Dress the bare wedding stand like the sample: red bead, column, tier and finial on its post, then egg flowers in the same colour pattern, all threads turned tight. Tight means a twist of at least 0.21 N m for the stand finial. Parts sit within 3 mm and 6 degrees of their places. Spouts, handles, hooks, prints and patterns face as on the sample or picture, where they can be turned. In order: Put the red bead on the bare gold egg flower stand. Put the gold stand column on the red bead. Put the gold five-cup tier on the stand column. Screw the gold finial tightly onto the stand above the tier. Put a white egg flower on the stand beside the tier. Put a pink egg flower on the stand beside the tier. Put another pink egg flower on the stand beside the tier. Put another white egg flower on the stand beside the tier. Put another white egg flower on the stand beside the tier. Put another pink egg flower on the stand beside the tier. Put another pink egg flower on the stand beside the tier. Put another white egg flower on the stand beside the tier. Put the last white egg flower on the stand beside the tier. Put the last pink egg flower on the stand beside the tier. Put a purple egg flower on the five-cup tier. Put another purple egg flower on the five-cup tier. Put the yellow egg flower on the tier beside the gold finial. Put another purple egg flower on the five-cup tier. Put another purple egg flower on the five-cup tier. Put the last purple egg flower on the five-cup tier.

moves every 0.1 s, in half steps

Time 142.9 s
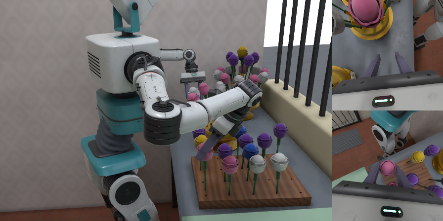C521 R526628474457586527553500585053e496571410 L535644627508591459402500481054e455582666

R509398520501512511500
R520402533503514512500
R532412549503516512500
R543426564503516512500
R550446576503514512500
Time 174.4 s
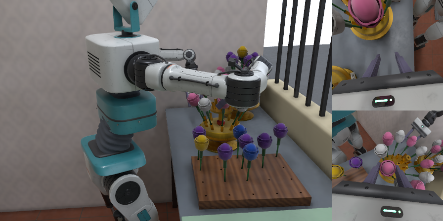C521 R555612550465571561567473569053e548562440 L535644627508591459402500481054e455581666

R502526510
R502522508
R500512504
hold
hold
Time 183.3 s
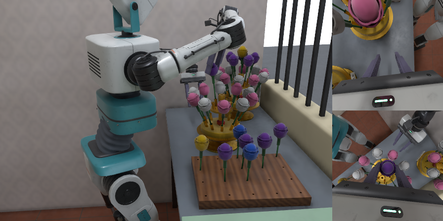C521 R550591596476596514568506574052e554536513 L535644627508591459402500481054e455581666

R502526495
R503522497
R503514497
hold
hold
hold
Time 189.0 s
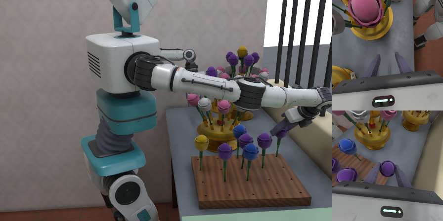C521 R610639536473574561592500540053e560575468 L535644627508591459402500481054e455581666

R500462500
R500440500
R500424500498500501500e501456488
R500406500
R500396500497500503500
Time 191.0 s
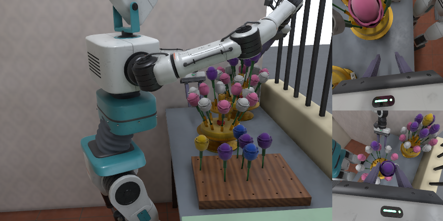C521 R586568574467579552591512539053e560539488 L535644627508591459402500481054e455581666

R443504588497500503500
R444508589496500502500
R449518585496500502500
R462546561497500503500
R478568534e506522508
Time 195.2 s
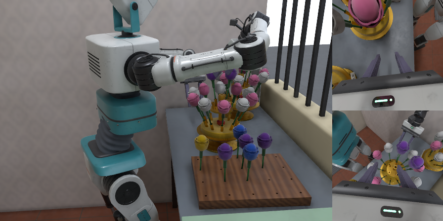C521 R555587566457583536573508568070e560545475 L535644627508591459402500481054e455581666

R455552411501478497500
R457550412501478497500
R457550412501478497500
R455550411500478496500
R455550411500478496500
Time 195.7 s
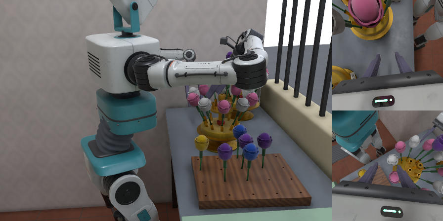C521 R542601542454584528558504581070e555553453 L535644627508591459402500481054e455581666

R457550412500478496500
R457550412501478497500
R457550412501476497500
R457550412500476496500
R460554417500478496500
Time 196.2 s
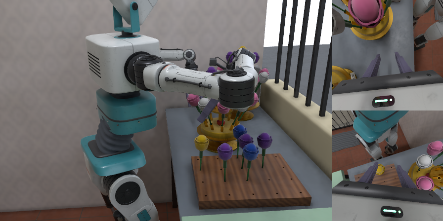C521 R530615517453586520539501592070e542560434 L535644627508591459402500481054e455581666

R472568445498482496500
R488580475499486498500
R498580492e503512501
R499570498499498498500e508506507
R500556500
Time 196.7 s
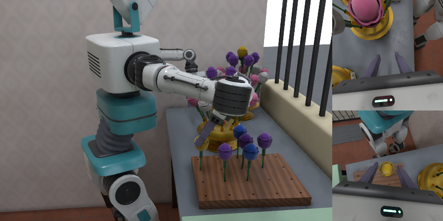C521 R528635512452587516531500595070e539563430 L535644627508591459402500481054e455581666

R502542499
R500522500
R500506500
hold
hold
R500500500500500500480
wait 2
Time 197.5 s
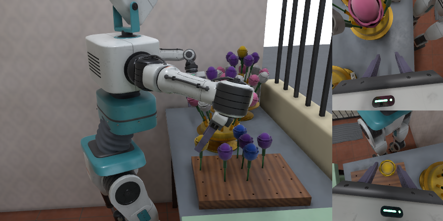C521 R528640512453587516531500595070e539564431 L535644627508591459402500481054e455581666

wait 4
R500500500500500500496
hold
hold
R500482500
R502464499
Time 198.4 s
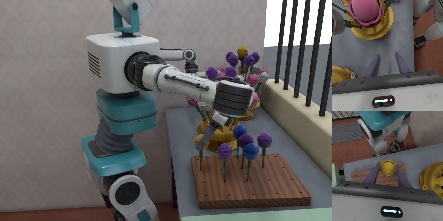C521 R528638512453587516532500595053e539564431 L535644627508591459402500481054e455581666

R502446499
R500428500
R500412500
R501402502
R503400507
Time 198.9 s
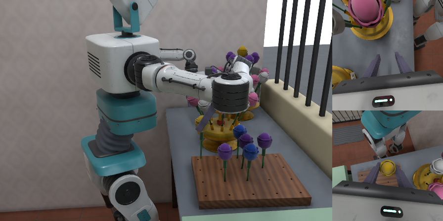C521 R528617512453587516532500595053e538560429 L535644627508591459402500481054e455581666

R505400515
R511404528498500501500
R517410541e540462548
R522418554
R527428564
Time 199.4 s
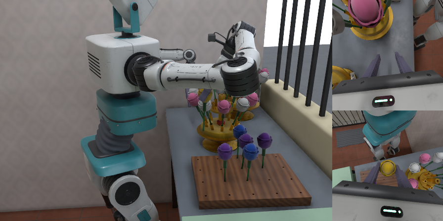C521 R532591520453587515532501595053e546551440 L535644627508591459402500481054e455581666

R532442575500500500500
R533452582
R536462587
R538468588
R539472590
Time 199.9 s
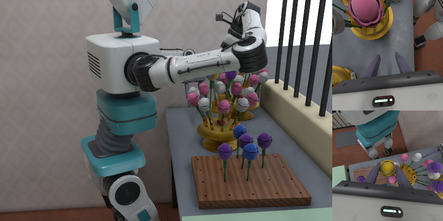C521 R540579540453587514531502595053e557543464 L535644627508591459402500481054e455581666

R540472592499502498500
R540472592
R539474590
R539474590501500497500
R538476588
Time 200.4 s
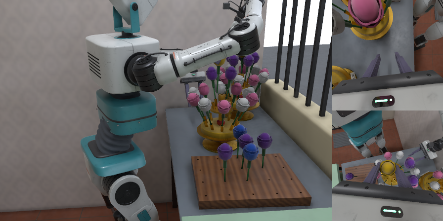C521 R551571566453587513531503595053e559537493 L535644627508591459402500481054e455581666

R533496577
R528518560
R520530533
R509534509
R502522499
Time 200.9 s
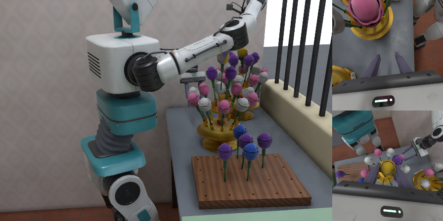C521 R558574581454588513531502595053e556537509 L535644628508591459402500481054e455581666

hold
hold
R500508500498500496500
R501516497
R501520497498500496500
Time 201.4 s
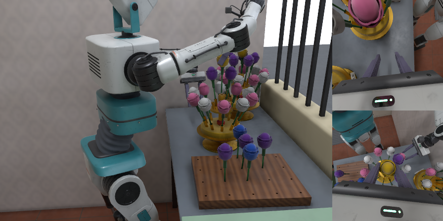C521 R558577581455588513532502595053e556538508 L535644627508591459402500481054e455581666

R502522499
R500526500500500500500
R500528500
R500528500
R500524500
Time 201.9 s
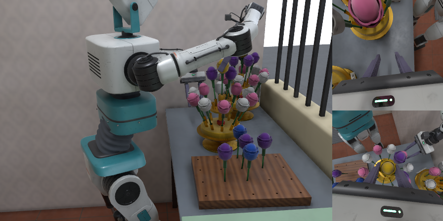C521 R558584581456589513532502595053e558542506 L535644627508591459402500481054e455581666

R500514500
hold
hold
R500502500500500500517
hold
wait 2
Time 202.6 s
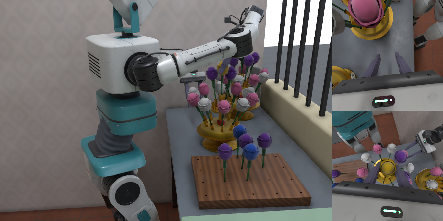C521 R558586581456589513532502595053e558543506 L535644627508591459402500481054e455581666

hold
hold
R500498500
hold
hold
hold
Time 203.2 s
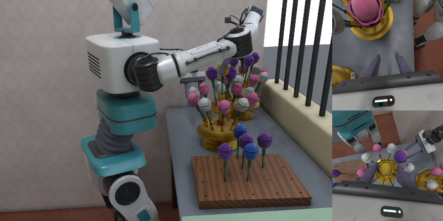C521 R558586581456589513532502595070e558543506 L535644627508591459402500481054e455581666

R500482500
R500462500
R500442500
R501430497501496497500
R504430480500484491500
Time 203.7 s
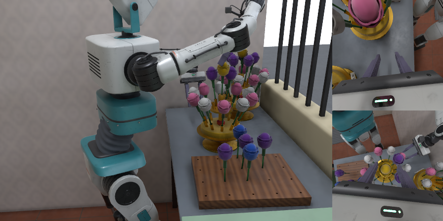C521 R558574581456589513531501595070e556537508 L535644627508591459402500481054e455581666

R507444457501474484500e487450486
R510488431503472483500e505466438
R514534410502474486500e520498405
R516556405501476488500
R516558405500478487500
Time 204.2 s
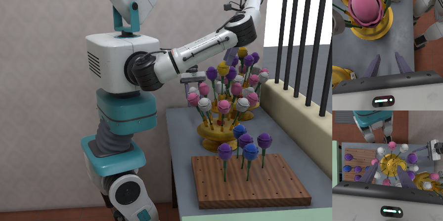C521 R561574561467594505506497600070e557532491 L535644627508591459402500481054e455581666

R512558406500478487500
R513556408501476488500
R515558407501476488500
R515558407500478487500
R515558407500478487500
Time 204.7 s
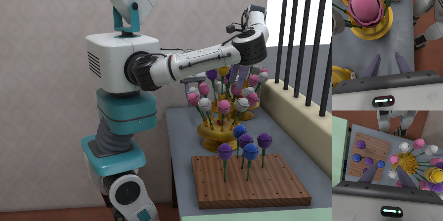C521 R565590535480598501484496599070e557541465 L535644627508591459402500481054e455581666

R514560410500476487500
R514566416502476486500
R513574423502476486500
R511586442500476487500e471534441
R508596465500476487500
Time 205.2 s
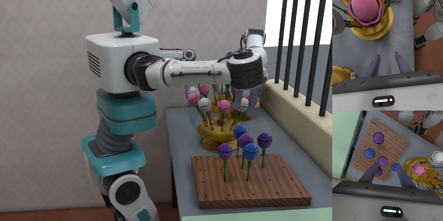C521 R569610514493600500461498592070e549551444 L535644627508591459402500481054e455581666

R505596487501480488500
R503592497500486491500
R502582499500492496500
R500572500
R500558500
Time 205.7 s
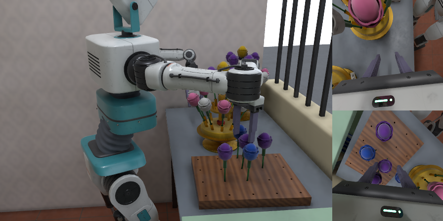C521 R569634512499600499450500587070e548559441 L535644627508591459402500481054e455581666

R500542500
R500532500
hold
R500530500504500505500
hold
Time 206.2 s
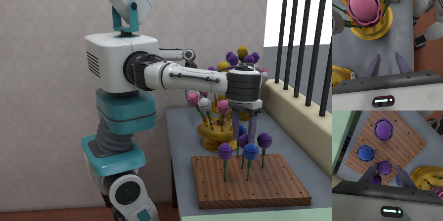C521 R569637512502600497451503587070e549560442 L534644628508591459402500481054e455581666

R500528500
R500520500
R500510500
R502500499
R504492498
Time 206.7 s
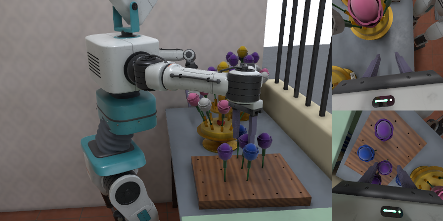C521 R569636512501600498450502587069e549560442 L535644627508591459402500481054e455581666

R509490496
R512492492
R508496494
R504498498
hold
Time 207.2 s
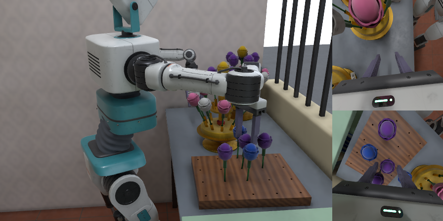C521 R571635511500600500451500587070e547560440 L535644627508591459402500481054e455581666

hold
R500510500
R500522500
R500526500
R501524502
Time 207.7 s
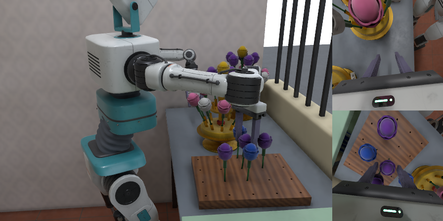C521 R571639511500600500451500587070e548561440 L535644627508591459402500481054e455581666

R502514499
hold
R500500500
R498500501500500500480
hold
R500500500
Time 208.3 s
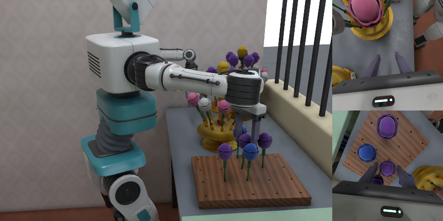C521 R571640511500600500451500587060e548562440 L535644627508591459402500481054e455581666

hold
hold
hold
R502484499500500500496
R502464499
R502440499499500498500
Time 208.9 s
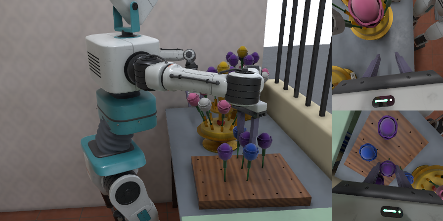C521 R572637511500600500451500587052e547561440 L535644627508591459402500481054e455581666

R502422499499502498500
R502408499501504497500e494466496
R502398499500504496500e497466499
R502394499498504496500e501468506
R500396500498504496500
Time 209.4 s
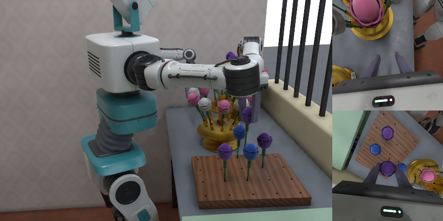C521 R572611510504600500453502588052e547552440 L535643628508591459402500481054e455581666

R501396502500504496500
R500394504500504496500
R494396511500506496500
R489400525500506496500e509444533
R482412543499506494500e503424540
